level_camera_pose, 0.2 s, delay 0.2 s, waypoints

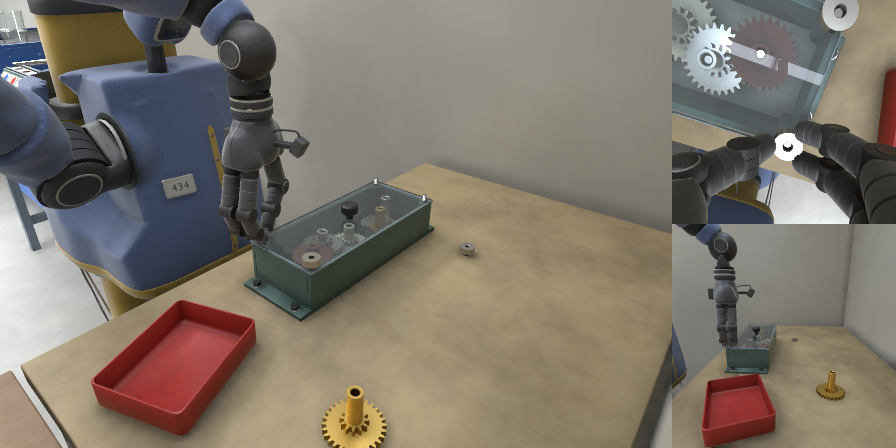R -119 359 649, -1 100 0, -44 -1 -90, 14, tips 0 -19 175, 15 18 177, -15 19 177. Base. Camera 1283, 0 48 88, 100 0 0
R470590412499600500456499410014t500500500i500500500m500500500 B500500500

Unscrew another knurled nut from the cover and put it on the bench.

R470590412499600500533500406000t500525487i500479491m500478491 B499500500
